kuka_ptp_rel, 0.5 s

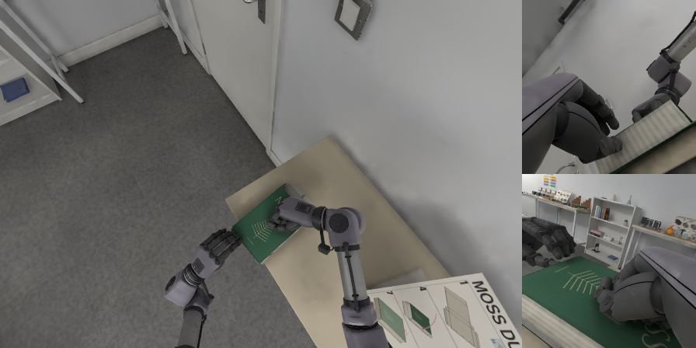R joints -14 -3 112 53 -76 -44, 346 -67 21, -10 51 -86, 68 66 32, 0, tips 34 66 102, 22 42 64, 5 40 64, -11 38 59, -27 37 54. L joints -14 -3 56 -51 89 33, 308 50 36, 53 -83 -17, -9 15 -98, 9, tips 15 -35 125, 22 -59 126, 5 -59 125, -12 -59 122, -31 -60 110. Torso joints 504. Base. Head -8 69. Camera 215 -8 792, 36 -5 -93, -14 -99 0

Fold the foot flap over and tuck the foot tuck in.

R: SET_thumb({thumb_x 0.0, thumb_y -0.9, thumb_z 0.0})
R: SET_little({little_x -0.2, little_y -1.1, little_z -0.1})
L: PTP_REL {A1 0.37, A2 -0.40, A3 -0.40, A4 -0.30, A5 -0.17, A6 -0.16}
L: GRIP(0.0)
L: SET_thumb({thumb_x 1.0, thumb_y -0.5, thumb_z -0.6})
